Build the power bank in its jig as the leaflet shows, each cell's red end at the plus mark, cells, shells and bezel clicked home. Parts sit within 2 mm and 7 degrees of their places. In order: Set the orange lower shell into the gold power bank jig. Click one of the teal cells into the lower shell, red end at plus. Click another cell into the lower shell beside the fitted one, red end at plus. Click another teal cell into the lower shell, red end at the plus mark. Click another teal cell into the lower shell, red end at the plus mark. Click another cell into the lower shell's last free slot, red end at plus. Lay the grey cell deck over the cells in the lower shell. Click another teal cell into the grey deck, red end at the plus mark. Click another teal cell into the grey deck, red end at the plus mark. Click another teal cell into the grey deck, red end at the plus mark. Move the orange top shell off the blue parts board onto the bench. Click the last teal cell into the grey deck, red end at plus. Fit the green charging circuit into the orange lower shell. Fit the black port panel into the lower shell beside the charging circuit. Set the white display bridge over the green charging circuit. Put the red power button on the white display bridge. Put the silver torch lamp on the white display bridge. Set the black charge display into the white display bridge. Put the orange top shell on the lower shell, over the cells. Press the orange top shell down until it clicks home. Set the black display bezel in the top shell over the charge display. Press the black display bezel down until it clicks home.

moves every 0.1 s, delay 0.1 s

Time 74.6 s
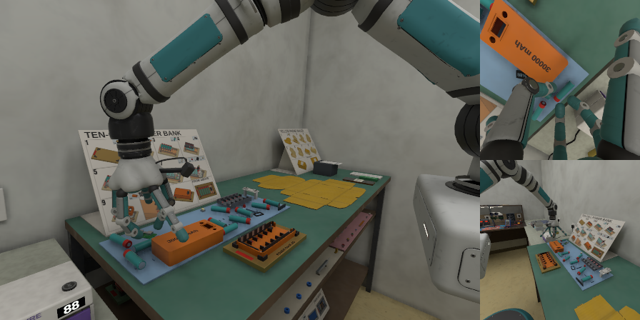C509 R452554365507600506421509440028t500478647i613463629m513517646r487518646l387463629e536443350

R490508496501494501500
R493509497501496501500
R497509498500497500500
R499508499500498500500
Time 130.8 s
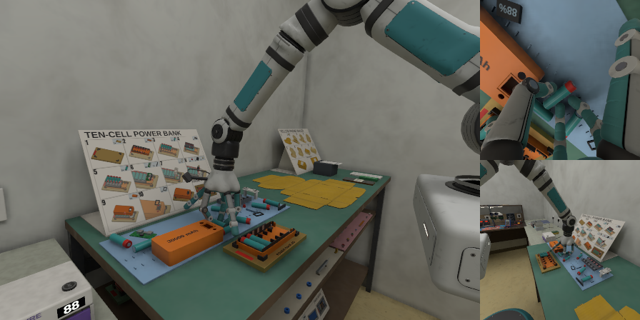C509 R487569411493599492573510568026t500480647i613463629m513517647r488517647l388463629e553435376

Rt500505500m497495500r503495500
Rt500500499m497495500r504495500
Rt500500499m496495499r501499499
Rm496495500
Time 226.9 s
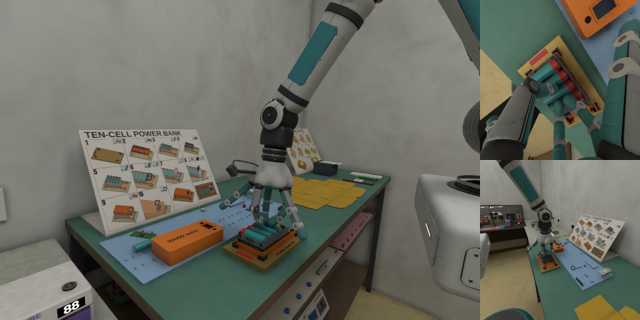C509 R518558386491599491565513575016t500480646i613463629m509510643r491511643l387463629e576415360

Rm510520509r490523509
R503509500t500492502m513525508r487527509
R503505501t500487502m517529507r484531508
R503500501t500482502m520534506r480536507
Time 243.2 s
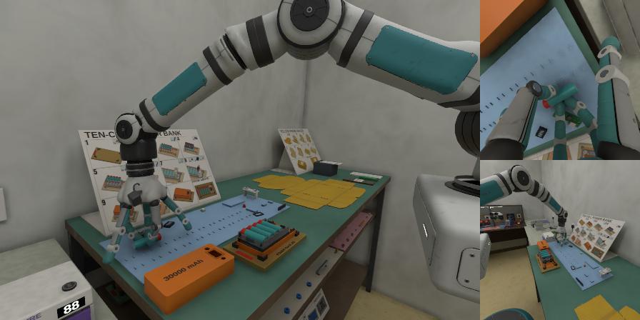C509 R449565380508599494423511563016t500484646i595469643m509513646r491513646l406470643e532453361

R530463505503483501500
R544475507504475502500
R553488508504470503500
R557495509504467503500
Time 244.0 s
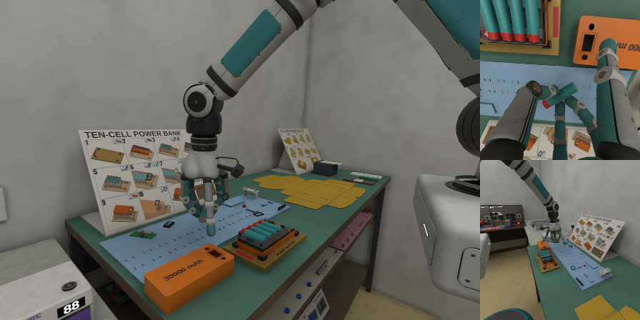C509 R487552387497600508401498490016t500483646i595469643m509513646r491513645l411471645e563420356

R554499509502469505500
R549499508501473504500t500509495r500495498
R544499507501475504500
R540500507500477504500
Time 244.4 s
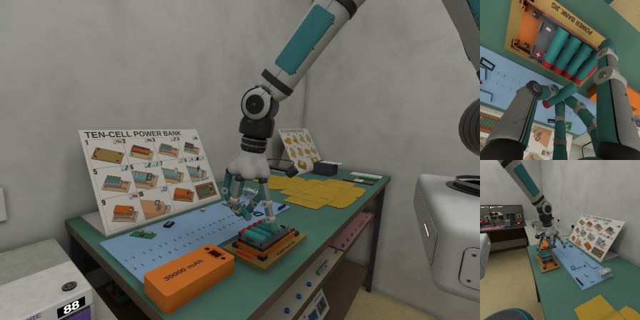C509 R508552391486599507415491449016t500483646i595469643m509513646r491513646l411471645e579413355

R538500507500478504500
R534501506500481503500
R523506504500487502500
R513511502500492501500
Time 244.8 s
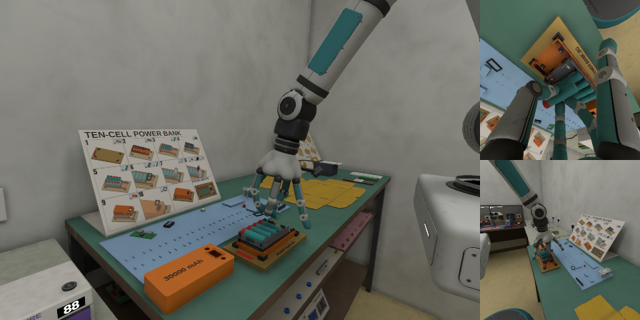C509 R524553393478598501435486425016t500484646i595469643m509513646r491513646l411471645e587411355

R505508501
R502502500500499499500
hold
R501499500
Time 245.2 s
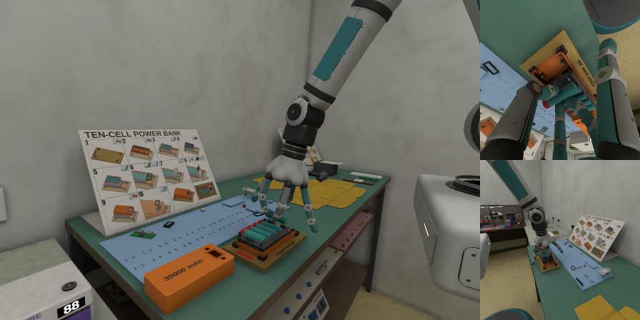C509 R525555393479598501437487423016t500484646i595469643m509513646r491513646l411471645e586412356

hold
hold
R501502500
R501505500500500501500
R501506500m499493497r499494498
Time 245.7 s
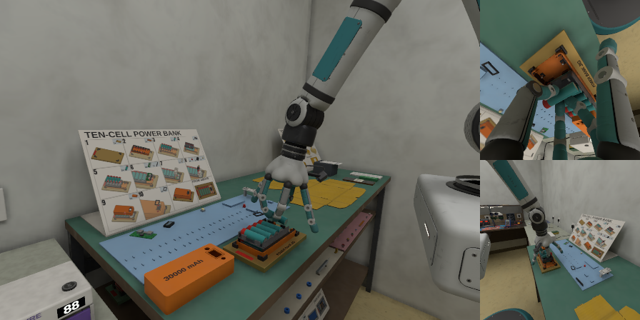C509 R525556393478598501437487423016t500484646i595469643m509513646r491513646l411471645e585412357

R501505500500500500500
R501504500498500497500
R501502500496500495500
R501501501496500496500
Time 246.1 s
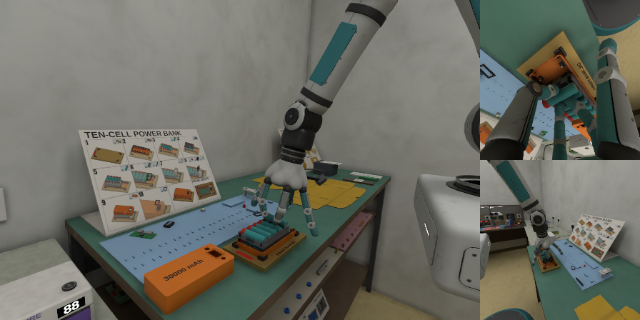C509 R525558393482598498437487424016t500483646i595469643m509513645r490512646l411471645e582413359

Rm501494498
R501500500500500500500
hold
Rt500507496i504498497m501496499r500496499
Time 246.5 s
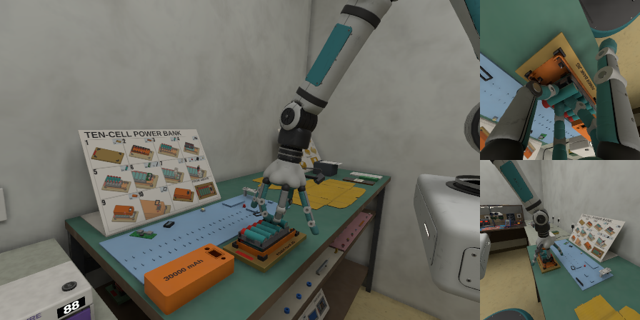C509 R525558393483598496437486424016t500483646i595469643m509513645r490512646l411471645e582413359

Rt500503499i501499499m500498500r500499500
Rt500499500i501500500m500501500r500501500
Rm501501500r499501500
Rt500500499i502500499
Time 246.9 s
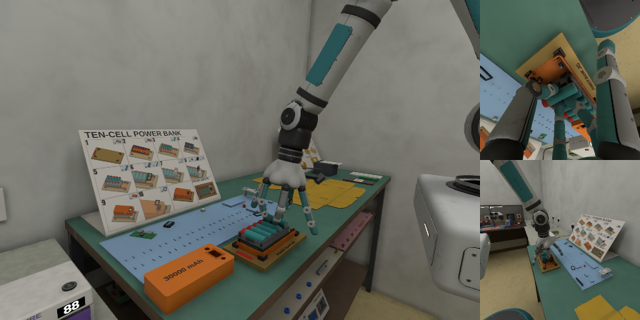C509 R525558393483598496437486424018t500481647i594470644m508513645r490513646l411471645e582413359

R501500500t500500499m502502500r499501500
Rt500498499i503499498m503503501r498503500l496499498
Ri503499498m503504501
Rt500499500r497503500
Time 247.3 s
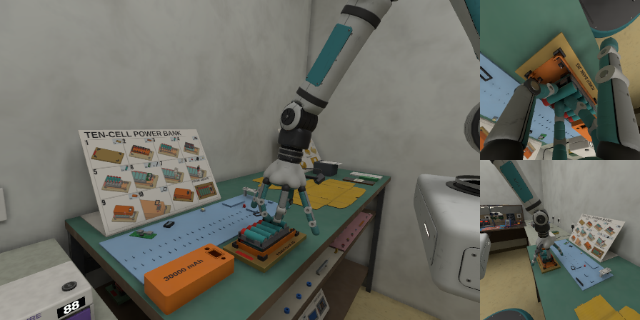C509 R525558393483598496437486424021t500480646i596469643m509514644r489514645l409471644e582413359

Rm503504502r498503501l498499499
R501499500m503504502
R501493500m504504502
R501488500500500499500
R503488504501500494500i506498496m501501501r501500500l494498497
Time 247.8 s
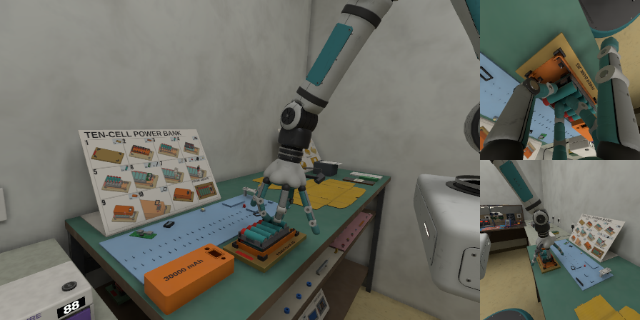C509 R525557393483599496437486424026t500479646i596469643m512517646r487517646l407470643e583412358

R505491509502500489500l488496492
R506496510502501488500t500499500i509497493m499499500r501500500l487496491
R505499508502501490500r500500501l489496491
R503503504i510496492l491497493
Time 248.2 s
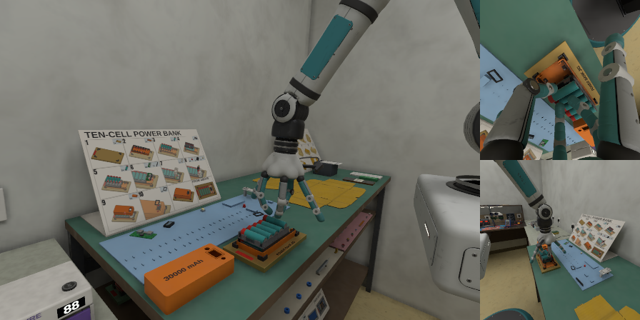C509 R527554397499600499435499424026t500479646i602467638m512517646r488517646l394466635e581413359

R502507501i510496491l493498495
R501508500i508497493
R502509500i507498494
R502510499i504499496r500502500l499500499
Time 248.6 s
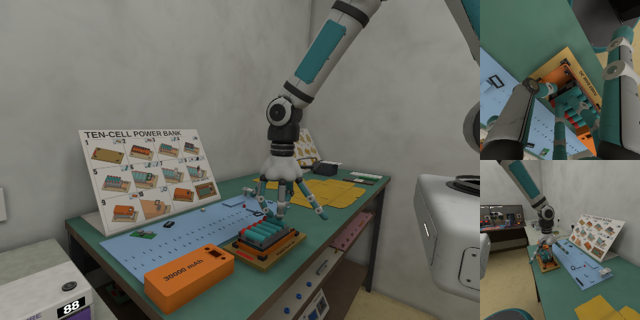C509 R527556397500600500435500424025t500479646i608465633m512516646r487516646l389464631e579414360

R501511500i504499496m501501501
R502512500i503499497m501503502
R502514500r500505503
R503513499m502507504r499506504
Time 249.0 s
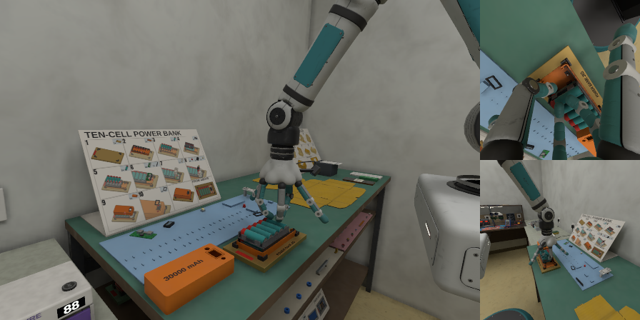C509 R527558397499600500435499424020t500479646i610464632m511511643r489513643l389464631e577415362

Rm503510506r497509506
Rm505513507r495512507
Rm506514508r494514508
Rm508516509r493515509
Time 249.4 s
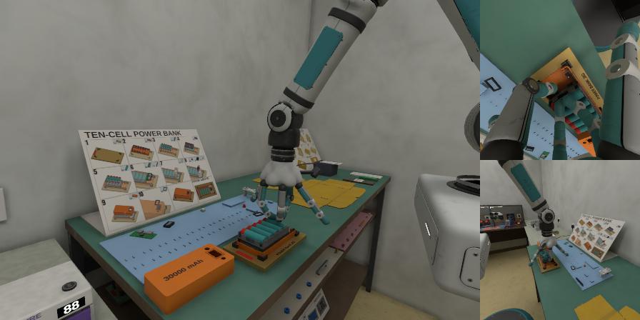C509 R528559398499600499435499424016t500479646i611464631m508510643r492511643l389464631e577415362

Rm509517509r492517509
Rm510519509r491518509
Rm510520509r489519509
R501505497m511521509r488520509
R501499497m512522510r487521510
R500494497m514522509r486521509
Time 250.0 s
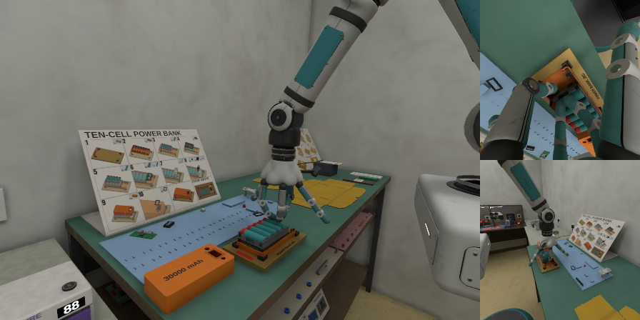C509 R528558398499600499435499424023t500479646i611464631m510516647r489516647l389464631e578415361

R499492496m514521508r487520508
R499494496m512518505r489518505
R500498498r494510502
Rm495491496r505491496
